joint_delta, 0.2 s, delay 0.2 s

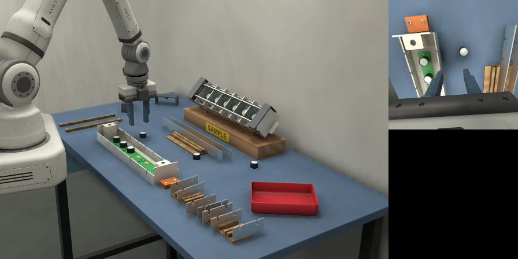R joints -30 32 123 0 24 -72, 439 215 77, 1 0 -100, 98 21 1, 41. Torso joints 532. Base. Camera 35 -1371 670, 33 87 -36, 94 -35 0

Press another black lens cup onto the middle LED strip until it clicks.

R473556429504513524500
